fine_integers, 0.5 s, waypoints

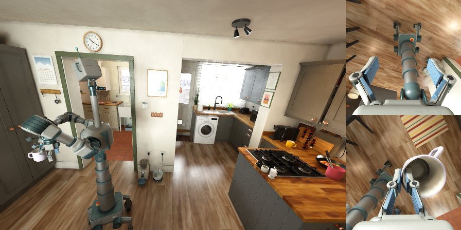R 434 -42 257, 29 25 -92, 64 -77 -1, 8. L 307 67 263, 0 0 -100, 0 -100 0, 96. Base. Camera -204 1198 941, -39 -87 -30, -92 40 6
43439,-4162,25717,-27796,-9987,-5502,751,30731,6695,26262,31405,10,-21,9600,0,0,0

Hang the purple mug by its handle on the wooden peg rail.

43422,-4286,25790,-27793,-9994,-5538,0,30696,6608,26273,31418,10,-20,9600,14731,-7272,-1354
